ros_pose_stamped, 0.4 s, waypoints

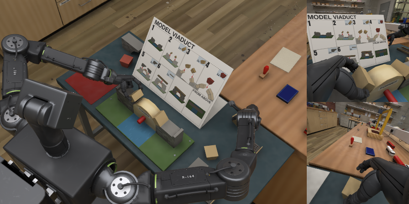R 662 -357 58, 18 40 -90, 92 -40 0, 72, tips 13 -4 104, 20 81 105, 5 82 105, -9 34 56, -18 33 50. L 468 44 116, -14 -62 -77, -98 21 1, 45, tips 13 -9 105, 20 -66 105, 5 -66 105, -8 -35 47, -18 -35 42. Base. Camera -135 -459 1177, 47 32 -82, 55 -83 -1
right_pose: {position: {x: 0.6617, y: -0.3570, z: 0.0578}, orientation: {x: -0.815, y: -0.534, z: -0.189, w: 0.121}}
right_gripper: {position: 0.0725}
right_thumb: {thumb_x: 0.0128, thumb_y: -0.0035, thumb_z: 0.1044}
right_index: {index_x: 0.0199, index_y: 0.0813, index_z: 0.1054}
right_middle: {middle_x: 0.0054, middle_y: 0.0817, middle_z: 0.1053}
right_ring: {ring_x: -0.0086, ring_y: 0.0341, ring_z: 0.0556}
right_little: {little_x: -0.0183, little_y: 0.0328, little_z: 0.0496}
left_pose: {position: {x: 0.4677, y: 0.0443, z: 0.1158}, orientation: {x: 0.595, y: -0.729, z: 0.209, w: 0.266}}
left_gripper: {position: 0.0447}
left_thumb: {thumb_x: 0.0133, thumb_y: -0.0091, thumb_z: 0.1046}
left_index: {index_x: 0.0203, index_y: -0.0665, index_z: 0.1054}
left_middle: {middle_x: 0.0048, middle_y: -0.0664, middle_z: 0.1054}
left_ring: {ring_x: -0.0081, ring_y: -0.0352, ring_z: 0.0469}
left_little: {little_x: -0.0184, little_y: -0.0348, little_z: 0.0425}
base: {forward: 0.0000, left: 0.0000, turn_left: 0.000}

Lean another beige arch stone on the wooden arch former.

right_pose: {position: {x: 0.6617, y: -0.3571, z: 0.0579}, orientation: {x: -0.815, y: -0.534, z: -0.189, w: 0.121}}
right_gripper: {position: 0.0724}
right_thumb: {thumb_x: 0.0124, thumb_y: -0.0028, thumb_z: 0.1044}
right_index: {index_x: 0.0199, index_y: 0.0811, index_z: 0.1054}
right_middle: {middle_x: 0.0054, middle_y: 0.0814, middle_z: 0.1053}
right_ring: {ring_x: -0.0086, ring_y: 0.0341, ring_z: 0.0550}
right_little: {little_x: -0.0182, little_y: 0.0328, little_z: 0.0494}
left_pose: {position: {x: 0.4671, y: 0.0407, z: 0.1040}, orientation: {x: 0.595, y: -0.729, z: 0.209, w: 0.266}}
left_gripper: {position: 0.0299}
left_thumb: {thumb_x: 0.0148, thumb_y: -0.0301, thumb_z: 0.1015}
left_index: {index_x: 0.0196, index_y: -0.0563, index_z: 0.1042}
left_middle: {middle_x: 0.0052, middle_y: -0.0556, middle_z: 0.1032}
left_ring: {ring_x: -0.0082, ring_y: -0.0344, ring_z: 0.0474}
left_little: {little_x: -0.0181, little_y: -0.0348, little_z: 0.0424}
base: {forward: 0.0000, left: -0.0002, turn_left: 0.000}
